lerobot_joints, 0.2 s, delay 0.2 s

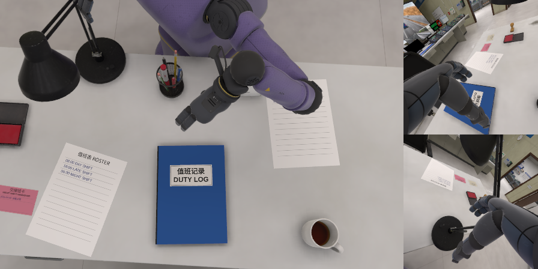R joints 153 11 -81 113 -80 97 -77, 413 16 260, 0 0 -100, 100 0 0, 83, tips 17 -11 104, 26 92 107, 7 92 107. L joints 49 87 25 118 102 -103 38, 426 420 268, 1 -19 -98, -100 -4 0, 83, tips 17 11 104, 26 -92 107, 7 -92 107. Torso joints 121. Camera 619 648 1090, -19 -20 -96, -74 67 0
{"right_j1.pos": 152.7, "right_j2.pos": 11.1, "right_j3.pos": -80.7, "right_j4.pos": 113.0, "right_j5.pos": -79.6, "right_j6.pos": 97.1, "right_j7.pos": -76.9, "right_grip.pos": 100, "right_thumb_x.pos": 16.7, "right_thumb_y.pos": -10.8, "right_thumb_z.pos": 104.2, "right_index_x.pos": 26.3, "right_index_y.pos": 91.7, "right_index_z.pos": 106.6, "right_middle_x.pos": 7.2, "right_middle_y.pos": 91.7, "right_middle_z.pos": 106.6, "left_j1.pos": 48.5, "left_j2.pos": 86.7, "left_j3.pos": 24.8, "left_j4.pos": 117.8, "left_j5.pos": 101.7, "left_j6.pos": -102.7, "left_j7.pos": 37.9, "left_grip.pos": 100, "left_thumb_x.pos": 16.7, "left_thumb_y.pos": 10.8, "left_thumb_z.pos": 104.2, "left_index_x.pos": 26.3, "left_index_y.pos": -91.8, "left_index_z.pos": 106.6, "left_middle_x.pos": 7.2, "left_middle_y.pos": -91.8, "left_middle_z.pos": 106.6, "t1.pos": 121.1}

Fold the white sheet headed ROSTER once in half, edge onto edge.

{"right_j1.pos": 152.6, "right_j2.pos": 11.0, "right_j3.pos": -80.8, "right_j4.pos": 112.9, "right_j5.pos": -79.7, "right_j6.pos": 97.1, "right_j7.pos": -77.0, "right_grip.pos": 100, "right_thumb_x.pos": 16.7, "right_thumb_y.pos": -10.8, "right_thumb_z.pos": 104.2, "right_index_x.pos": 26.3, "right_index_y.pos": 91.7, "right_index_z.pos": 106.6, "right_middle_x.pos": 7.2, "right_middle_y.pos": 91.7, "right_middle_z.pos": 106.6, "left_j1.pos": 64.1, "left_j2.pos": 85.7, "left_j3.pos": 4.0, "left_j4.pos": 115.9, "left_j5.pos": 100.2, "left_j6.pos": -96.8, "left_j7.pos": 41.1, "left_grip.pos": 100, "left_thumb_x.pos": 16.7, "left_thumb_y.pos": 10.8, "left_thumb_z.pos": 104.2, "left_index_x.pos": 26.3, "left_index_y.pos": -91.8, "left_index_z.pos": 106.6, "left_middle_x.pos": 7.2, "left_middle_y.pos": -91.8, "left_middle_z.pos": 106.6, "t1.pos": 120.8}
